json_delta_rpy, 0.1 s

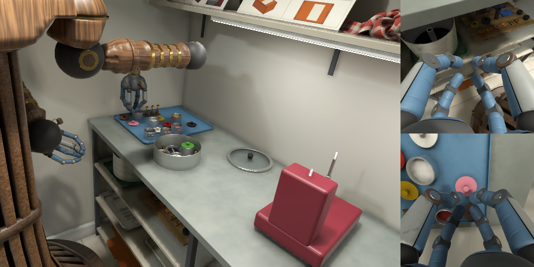R 658 2 918, 0 0 -100, -26 97 0, 19, tips 0 -19 179, 19 0 178, 0 19 179, -19 0 178. L 350 66 763, 57 -66 -49, -32 -73 60, 29, tips 0 25 178, 24 0 178, 0 -24 178, -24 0 178. Base. Camera -540 -890 1495, 84 35 -42, 43 -89 12

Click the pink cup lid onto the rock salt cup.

{"right": {"position": {"x": -0.1, "y": -0.8, "z": -6.9}, "grip": 0.11, "index": {"index_x": 0.9, "index_y": 0.0, "index_z": 0.5}, "ring": {"ring_x": -1.7, "ring_y": 0.1, "ring_z": 0.8}}}
